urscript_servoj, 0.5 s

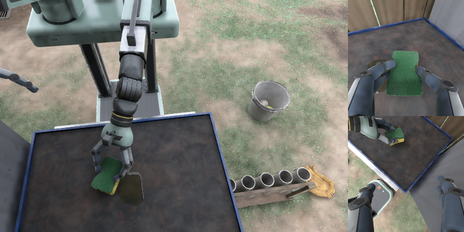R joints 15 113 61 20 -97 36, 559 -220 219, 34 27 -90, 70 -72 5, 126, tips 0 -75 146, 12 74 147, -12 74 147. L joints -10 86 83 22 -40 60, 710 -1 57, 67 -36 -65, -47 -88 0, 45, tips 0 30 146, 12 -30 147, -12 -33 147. Torso joints 691. Camera 926 133 706, -50 11 -86, 15 99 4
servoj([0.2624, 1.9762, 0.061, 0.3550, -1.6917, 0.6207]) # right
rq_move(0) # right
set_thumb([0.000, -0.075, 0.146]) # right
set_index([0.012, 0.074, 0.147]) # right
set_middle([-0.012, 0.074, 0.147]) # right
servoj([-0.1663, 1.5007, 0.083, 0.3885, -0.6966, 1.0551]) # left
rq_move(164) # left
set_thumb([0.000, 0.030, 0.146]) # left
set_index([0.012, -0.030, 0.147]) # left
set_middle([-0.012, -0.033, 0.147]) # left
set_torso([0.691])

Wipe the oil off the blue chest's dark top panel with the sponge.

servoj([-0.0215, 1.4949, 0.137, 0.4606, -0.7115, 0.9539]) # left
rq_move(195) # left
set_thumb([0.000, 0.026, 0.146]) # left
set_index([0.012, -0.028, 0.147]) # left
set_middle([-0.012, -0.029, 0.146]) # left
